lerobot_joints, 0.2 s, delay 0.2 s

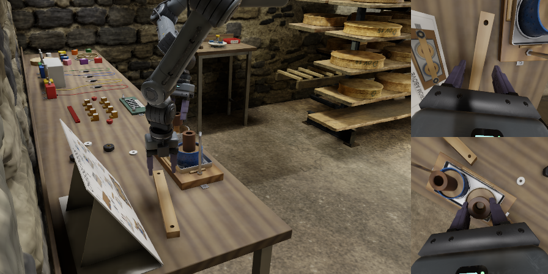R joints 46 18 -98 104 -47 -52 -84, 283 57 173, 21 29 -94, 81 -59 0, 45. L joints 67 50 -125 89 -31 -7 -142, 368 315 97, 1 -16 -99, -100 -2 0, 61. Torso joints 732. Base. Camera 458 1302 653, -21 -89 -41, -98 22 1
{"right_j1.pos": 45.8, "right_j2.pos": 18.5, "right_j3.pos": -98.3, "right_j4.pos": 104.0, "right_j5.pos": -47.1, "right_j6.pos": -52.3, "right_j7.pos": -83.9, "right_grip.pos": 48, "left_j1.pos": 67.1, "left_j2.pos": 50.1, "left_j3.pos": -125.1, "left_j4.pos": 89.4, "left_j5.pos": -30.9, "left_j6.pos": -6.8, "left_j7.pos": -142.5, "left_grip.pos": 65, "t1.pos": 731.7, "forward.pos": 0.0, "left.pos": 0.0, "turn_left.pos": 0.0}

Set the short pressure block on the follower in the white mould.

{"right_j1.pos": 45.4, "right_j2.pos": 18.0, "right_j3.pos": -101.5, "right_j4.pos": 100.2, "right_j5.pos": -40.0, "right_j6.pos": -50.7, "right_j7.pos": -88.8, "right_grip.pos": 37, "left_j1.pos": 67.1, "left_j2.pos": 50.1, "left_j3.pos": -125.1, "left_j4.pos": 89.4, "left_j5.pos": -30.9, "left_j6.pos": -6.8, "left_j7.pos": -142.5, "left_grip.pos": 65, "t1.pos": 731.7, "forward.pos": 0.0, "left.pos": 0.0, "turn_left.pos": 0.0}
